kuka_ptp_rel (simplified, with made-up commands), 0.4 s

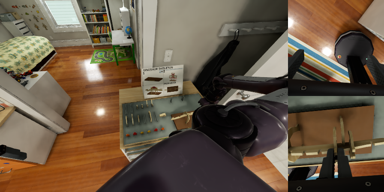R joints 70 116 -107 89 -55 10 94, 145 -657 970, 0 0 -100, -50 -87 0, 5. L joints 146 53 -135 117 -80 29 144, 420 275 1220, 0 0 -100, 0 -100 0, 110. Torso joints 877. Base. Head -40 48. Camera 114 -53 1587, 51 -43 -75, -64 -77 0

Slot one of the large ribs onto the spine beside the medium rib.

R: PTP_REL {A1 -0.28, A2 0.56, A3 1.02, A4 0.46, A5 -0.78, A6 0.02, A7 -0.12}
R: GRIP(15.2)
L: PTP_REL {A1 0.02, A2 0.05, A3 -0.02, A4 0.02, A5 -0.01, A6 -0.02, A7 -0.02}
